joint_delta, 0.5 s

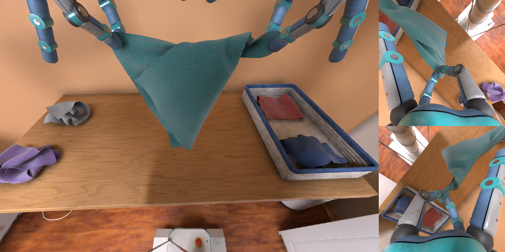R joints 115 57 -113 126 110 -38 75, 354 -112 296, 1 33 -95, 100 1 1, 0, tips 0 -5 121, 98 0 106, 0 9 122, -97 0 107. L joints 67 50 -56 125 -92 82 -94, 352 95 297, 0 -34 -94, -100 0 0, 0, tips 0 2 120, 98 0 107, 0 -12 124, -99 0 106. Torso joints 631. Base. Head 0 48. Camera 155 0 353, 67 0 -74, 0 -100 0

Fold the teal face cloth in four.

R501500502499503498498499t500507496i501500499m500489494r499500499 L496500501496498495494499t500497498i500500500m500513493r500500500 B500500500 E500500
